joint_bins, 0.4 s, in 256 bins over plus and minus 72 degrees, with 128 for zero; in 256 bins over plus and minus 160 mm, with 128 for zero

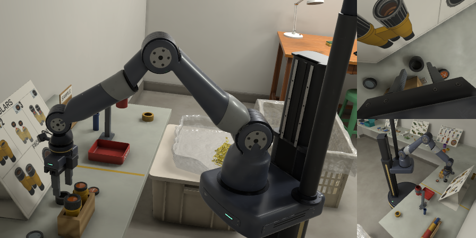R joints 26 56 66 0 58 -156, 558 -242 834, 0 0 -100, -76 -65 0, 55. Torso joints 480. Base. Camera 878 843 1579, -50 -76 -41, -85 52 8

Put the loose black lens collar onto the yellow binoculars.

128 129 128 128 127 128 127 128 128 128 128
